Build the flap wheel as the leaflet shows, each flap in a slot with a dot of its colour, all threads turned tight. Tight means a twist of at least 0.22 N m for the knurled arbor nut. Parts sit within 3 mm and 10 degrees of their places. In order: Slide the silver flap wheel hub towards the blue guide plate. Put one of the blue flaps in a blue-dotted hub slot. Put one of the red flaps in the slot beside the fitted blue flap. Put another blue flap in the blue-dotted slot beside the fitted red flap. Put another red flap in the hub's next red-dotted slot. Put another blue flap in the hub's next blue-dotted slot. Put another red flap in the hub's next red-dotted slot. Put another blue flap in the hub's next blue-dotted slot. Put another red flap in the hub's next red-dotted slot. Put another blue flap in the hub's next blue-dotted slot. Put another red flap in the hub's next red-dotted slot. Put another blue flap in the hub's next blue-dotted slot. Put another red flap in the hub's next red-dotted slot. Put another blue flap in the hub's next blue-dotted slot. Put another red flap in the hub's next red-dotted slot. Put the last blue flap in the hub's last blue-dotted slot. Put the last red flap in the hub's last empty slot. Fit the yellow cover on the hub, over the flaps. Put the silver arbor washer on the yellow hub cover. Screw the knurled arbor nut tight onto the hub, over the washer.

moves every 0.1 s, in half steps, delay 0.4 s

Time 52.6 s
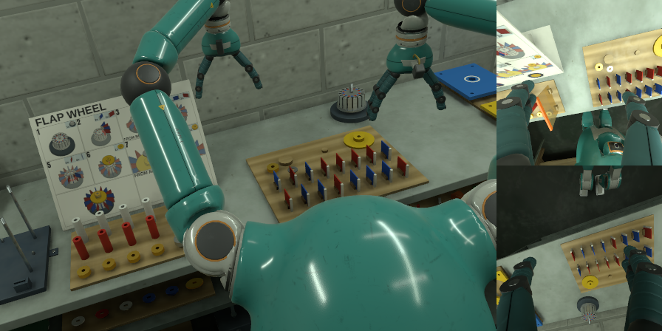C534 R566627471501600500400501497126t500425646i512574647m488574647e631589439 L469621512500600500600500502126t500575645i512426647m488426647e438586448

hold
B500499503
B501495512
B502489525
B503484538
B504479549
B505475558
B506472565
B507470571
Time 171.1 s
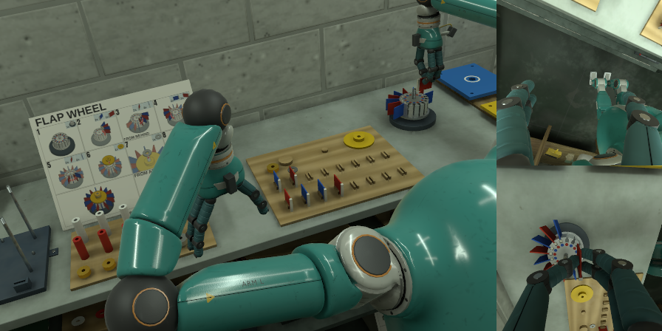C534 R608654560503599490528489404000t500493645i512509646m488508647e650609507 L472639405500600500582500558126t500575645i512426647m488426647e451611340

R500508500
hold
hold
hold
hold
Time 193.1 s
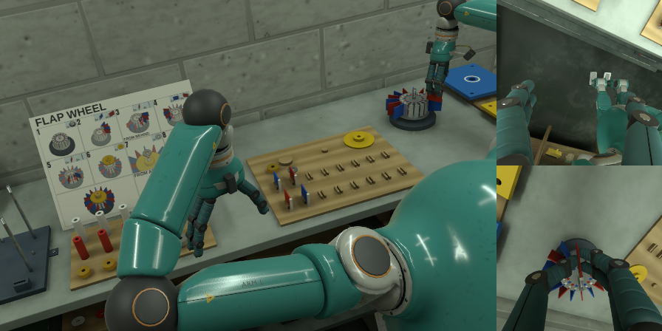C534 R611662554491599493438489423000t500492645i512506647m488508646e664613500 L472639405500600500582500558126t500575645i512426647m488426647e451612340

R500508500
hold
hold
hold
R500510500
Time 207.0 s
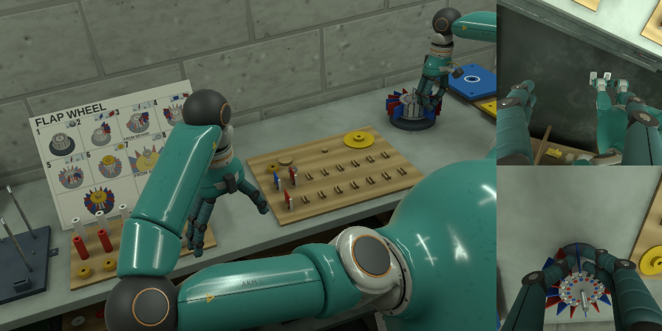C534 R607670549491599494413489452008t500487646i512512647m488512646e665615499 L472639405500600500582500558126t500575645i512426647m488426647e451612340

R385498445500410500500e426466530
R381498443502406500500
R381500443500404500500
R381500441500404500500
R381500441500404502500e393482520
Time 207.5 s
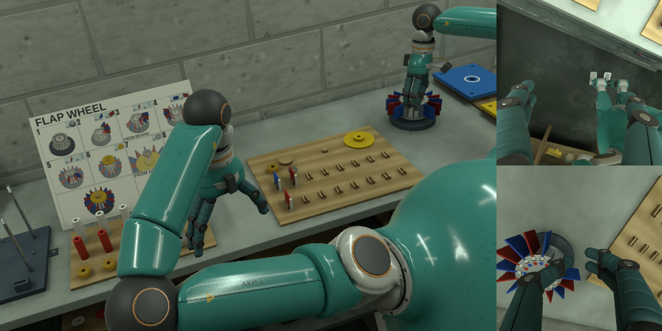C534 R591665542494599491442489419017t500482646i512516647m488516646e656610504 L472639405500600500582500558126t500575645i512426647m488426647e451612340

R381500441500404502500e389484512
R383500443500406500500e383492507
R383500441500406500500e382498499
R381500441500404502500e380504491
R383500441500404502500e381508481
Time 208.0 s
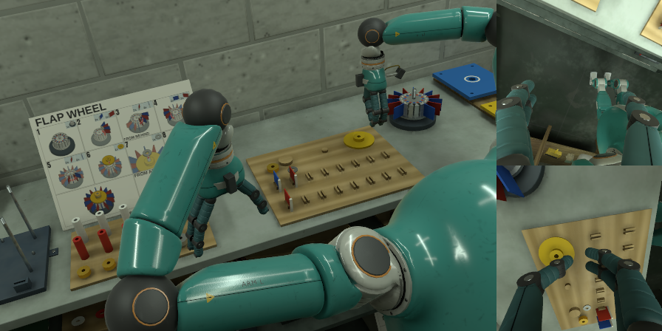C534 R563664527503599490519489402018t500482646i512517647m488517646e630604512 L472639405500600500582500558126t500575645i512426647m488426647e451612340

R385502441500406502500
R389510444502410502500
R401520450502416502500
R426532462500438500500
R453536475500460502500
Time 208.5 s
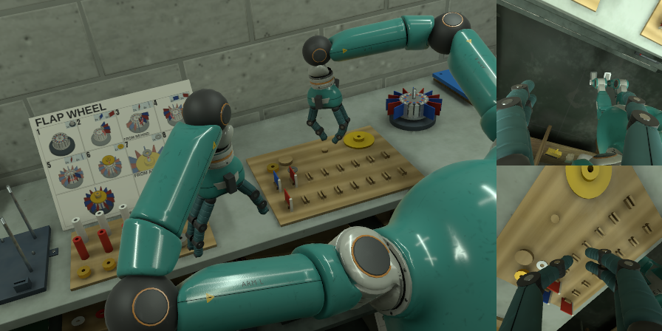C534 R528664510511599496592489463018t500482646i512517647m488517646e597603510 L472639405500600500582500558126t500575645i512426647m488426647e451612340

R476528491502480502500
R494518498
R500508500
hold
hold
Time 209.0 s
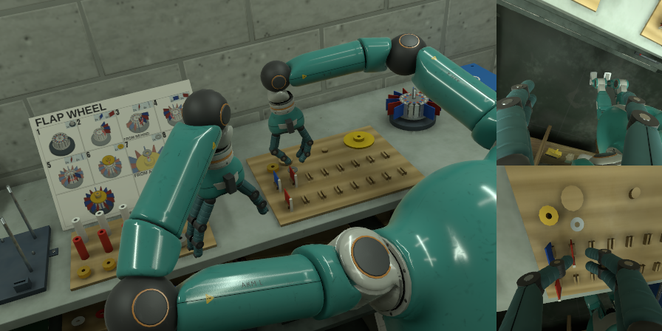C534 R505671498511599503596489527018t500482646i512517647m488517646e574610503 L471639405500600500582500558126t500575645i512426647m488426647e451612340

R500500500
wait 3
R500512498
R498524496
R498528496
R500524498
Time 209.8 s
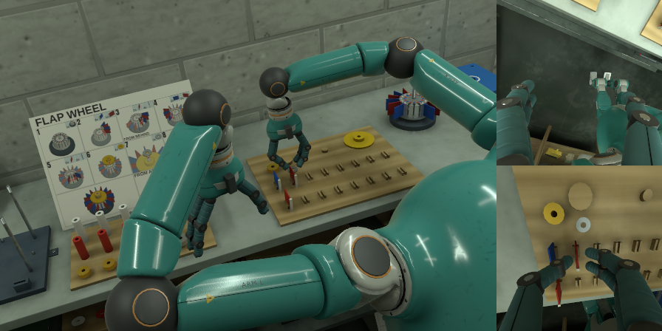C534 R504673498510599504595489529018t500482646i512517647m488517646e573611503 L472639405500600500582500558126t500575645i512426647m488426647e451612340

R500516500
R500510502t500505500i500496500m500496500
Ri500495500
Rt500506500i500495500m500495500
Rt500506500i500495500m500495500
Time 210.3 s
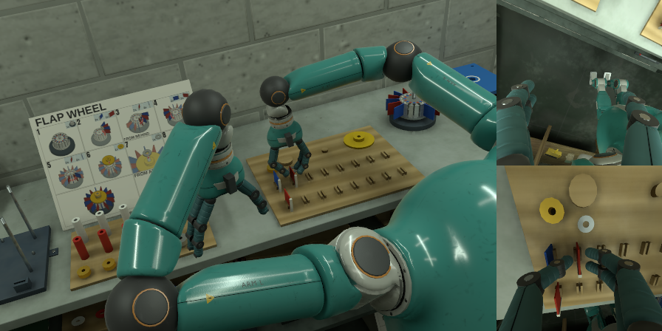C534 R504679497510599503595489529018t500482646i512517647m488517646e572613503 L472639405500600500582500558126t500575645i512426647m488426647e451612340

Rt500506500i500495500m500495500
Rt500506500i500495500m500495500
R500498500i500495500m500495500
R500492500t500502499i500498499m500499499
R500482500t500506497i500495498m500496498
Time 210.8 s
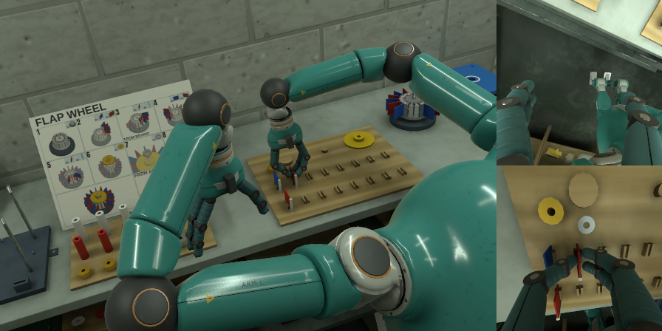C534 R504679497510599503595489529004t500490646i512511647m488511647e572614503 L472639405500600500582500558126t500575645i512426647m488426647e451612340

R500464500t500511494i500493496m500493496
R502446500500502500500t500512494i500492496m500492496
R514438507498512500500i500491496e516464495
R529440514498528500500m500492497
R556452529500552500500
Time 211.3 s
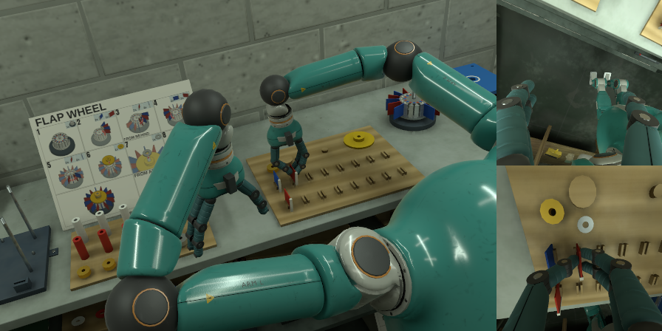C534 R504677497510599503595489529000t500492646i512508647m488509647e572613503 L472639405500600500582500558126t500575645i512426647m488426647e451612340

R580466541500574500500
R593480549498590500500
R599492552498596500500
R603500552500598498500e607486522
R603500552498600498500e607488514
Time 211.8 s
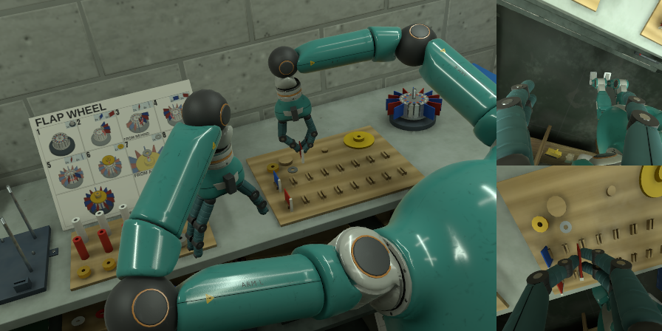C534 R513662502510599500599490500000t500493645i512508646m488508646e580605504 L472639405500600500582500558126t500575645i512426647m488426647e451612340

R603500552498600500500e608492508
R603500552500598500500
R603500552500598498500
R603500552498598498500
R603500552498598500500
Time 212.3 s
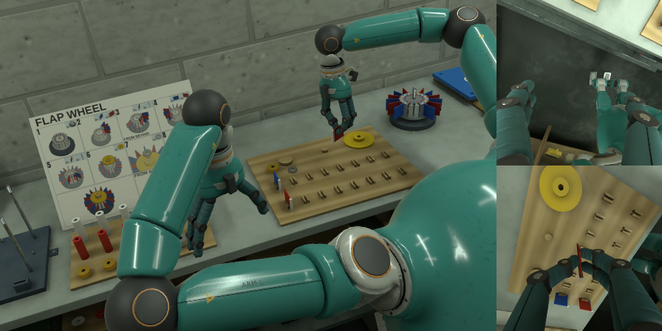C534 R540660516506599492561490422000t500493645i512508646m488508646e608601511 L472639405500600500582500558126t500575645i512426647m488426647e451612340

R603500552500598500500
R603500550500598498500e588516473
R603500550498598498500e580518471
R601500550498598500500e576524470
R599500548500596500500e568532474
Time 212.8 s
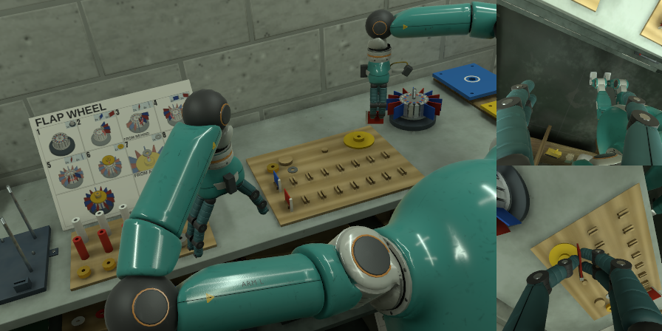C534 R568660530497599490474489404000t500493645i512508646m488508646e637603510 L472639405500600500582500558126t500575645i512426647m488426647e451612340

R586500541500580498500
R566502532500562498500
R537502518500538500500
R516502507500516500500
R504504502500504498500
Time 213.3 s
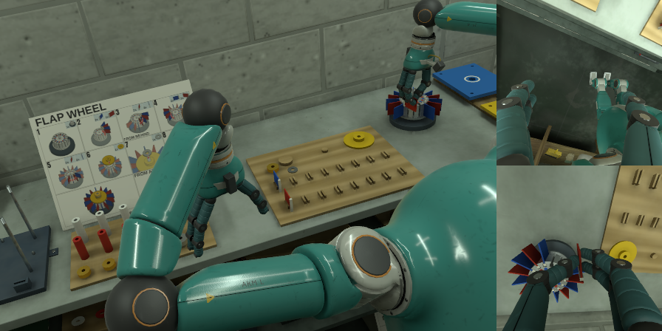C534 R595660543490599495409489461000t500493645i512508646m488508646e659609502 L472639405500600500582500558126t500575645i512426647m488426647e451612340

hold
R500504500
R500502500500500500500
hold
hold
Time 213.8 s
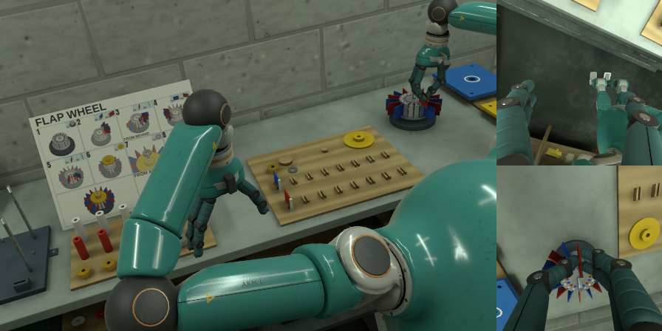C534 R602661547490599498402490484000t500493645i512508646m488508646e664613500 L472639405500600500582500558126t500575645i512426647m488426647e451612340

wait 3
R500502504
R502504506
R502506504
R500506502
R500506500
R500508500
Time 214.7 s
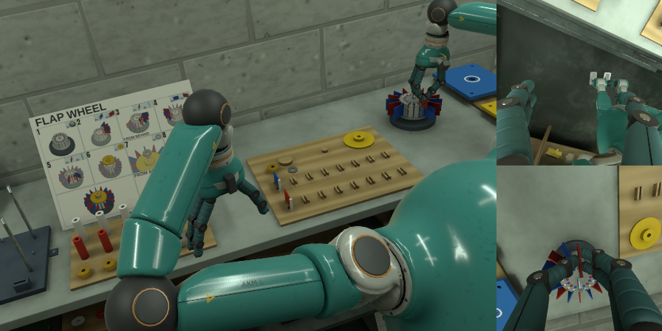C534 R602662547490599498402490484000t500493645i512508646m488508646e664613500 L472639405500600500582500558126t500575645i512426647m488426647e451612340

R500512500
R500514500
R500510500
hold
hold
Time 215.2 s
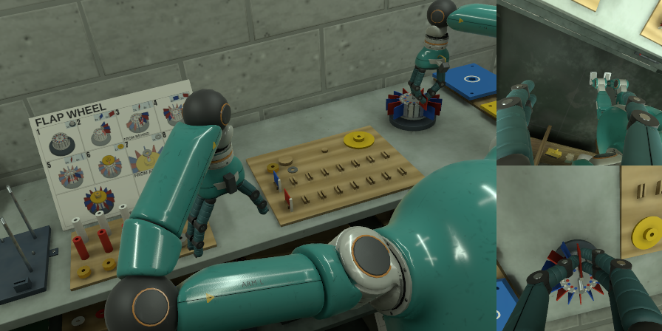C534 R602663548490599498402490484000t500493645i512508646m488508646e664613500 L472639405500600500582500558126t500575645i512426647m488426647e451612340

hold
R500508500
R500518500
R500522500
R502520500
R500516500
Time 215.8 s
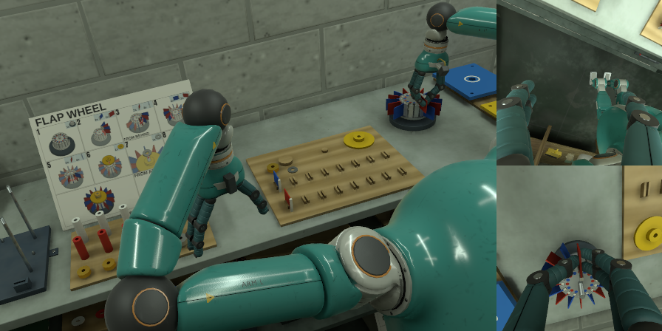C534 R602665548490599498402490484000t500493645i512508646m488508646e664613500 L472639405500600500582500558126t500575645i512426647m488426647e451612340

R500512500t500508497i500493498m500494498
Rt500503499i500498499m500498499
Rt500499500i500501500m500501500
Rt500498500i500502500m500502500
Rt500497500i500503500m500503500
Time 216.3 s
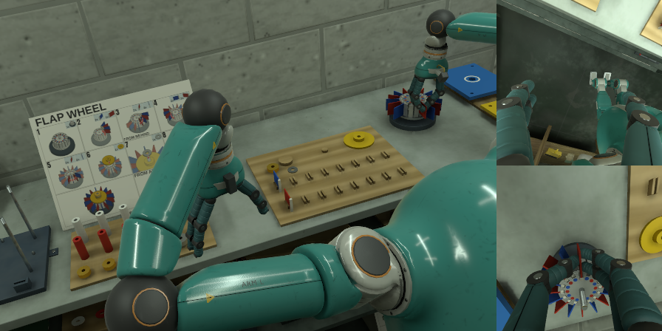C534 R602670548490599498402490484000t500493645i512508646m488508646e665614500 L472639405500600500582500558126t500575645i512426647m488426647e451612340

R500500500m500503500
Rt500497500m500502500
Rm500500499
Rm500499500
hold
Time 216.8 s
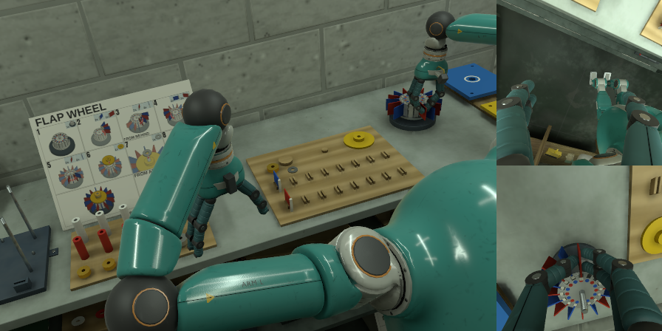C534 R602671548490599497402490484003t500490646i512510647m488511646e665614500 L472639405500600500582500558126t500575645i512426647m488426647e451612340

hold
R500496500
R498488500
R492476496500494500500
R481470489500482500500m500501500
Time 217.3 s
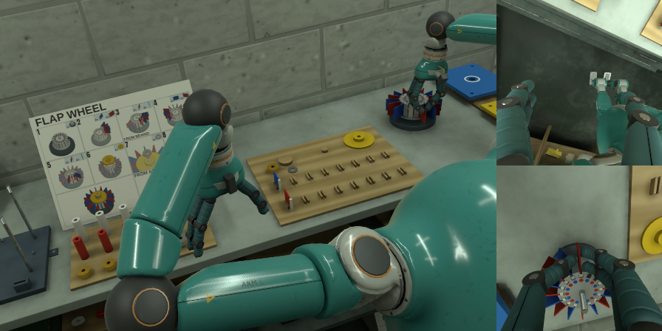C534 R602671548490599498402490484007t500488646i512512647m488512646e665614500 L472639405500600500582500558126t500575645i512426647m488426647e451612340

R453476479500460500500
R426484466500438500500t500496500i500503500m500504500
R404492456500420500500t500494500i500505500m500505500
R393498450500410500500e426470530
R389500448502406500500e414468529
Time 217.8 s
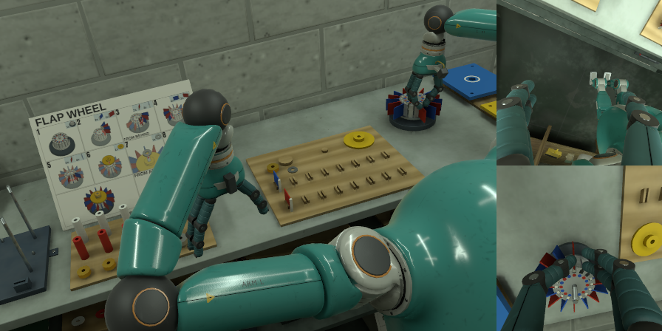C534 R599666546490599497404489475007t500488646i512512647m488512646e664613500 L472639405500600500582500558126t500575645i512426647m488426647e451612340

R389498448502404500500
R389500446500404500500
R389502446500406500500
R387500445500406502500
R389500448500406502500e387492508
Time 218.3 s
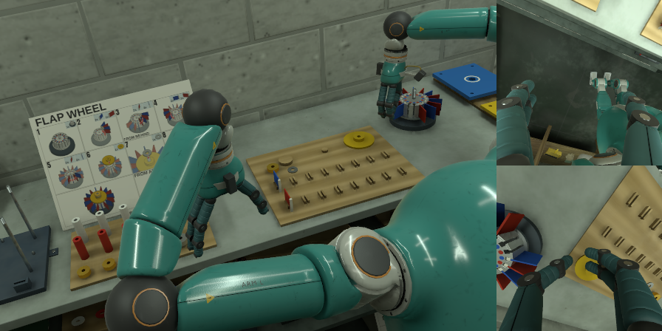C534 R572664533496600491451490414018t500482646i512516647m488517647e646606508 L472639405500600500582500558126t500575645i512426647m488426647e451612340

R389500446500404500500e382496499
R389500446500404500500e380502491
R389502446500406502500
R391498446502406502500
R391500446502404502500
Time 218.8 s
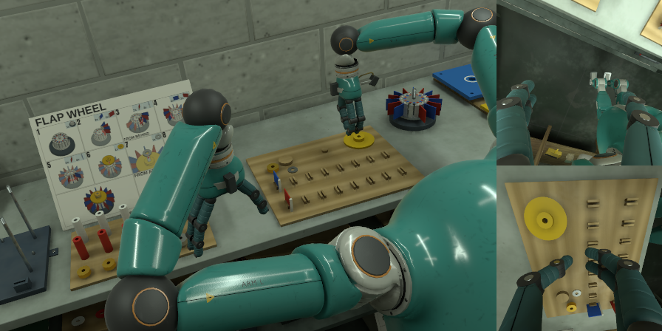C534 R542664518505599490537490408018t500482646i512517647m488517647e617603513 L472639405500600500582500558126t500575645i512426647m488426647e451612340

R391502446500406502500
R397512448500410500500
R407520453502418500500
R430532464502438502500
R457536478500460502500
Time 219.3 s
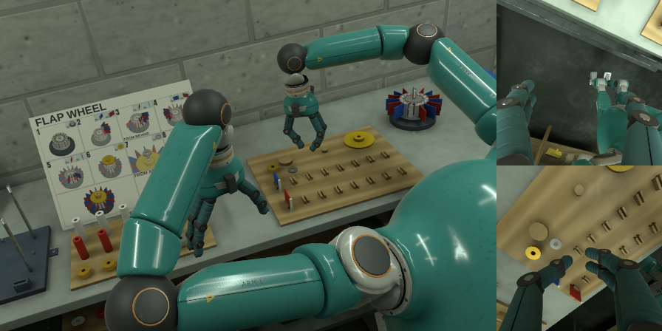C534 R512665503510599497595489471018t500482646i512517647m488517647e585606507 L472639405500600500582500558126t500575645i512426647m488426647e451612340

R480530491500480502500
R492518498
hold
hold
R502500502
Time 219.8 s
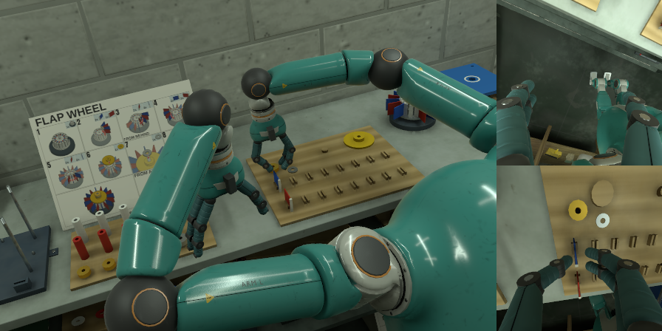C534 R493672494510599502595489528018t500482646i512517647m488517647e563614496 L472639405500600500582500558126t500575645i512426647m488426647e451612340

hold
hold
hold
hold
R500510502
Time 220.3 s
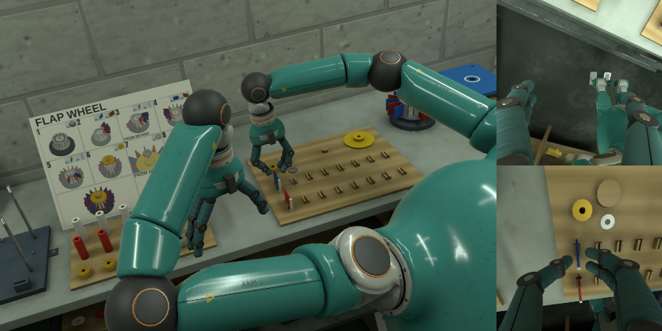C534 R493673494510600503595490529018t500482646i512517647m488517647e562615496 L472639405500600500582500558126t500575645i512426647m488426647e451612340

R498522502
R498526502
R500522500
R500516500
R500510502t500505500i500495500m500496500
Rt500506500i500494500m500495500
R500502500t500506500i500494500m500495500
